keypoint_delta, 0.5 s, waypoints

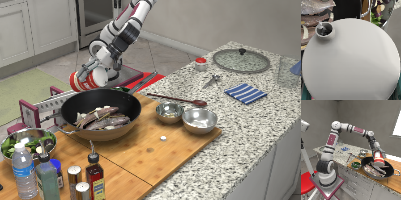R -234 724 1388, -65 73 -22, -55 -65 -53, 81. Camera 955, 1 50 86, 100 -2 0

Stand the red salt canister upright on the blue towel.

R540472502617512452613563442
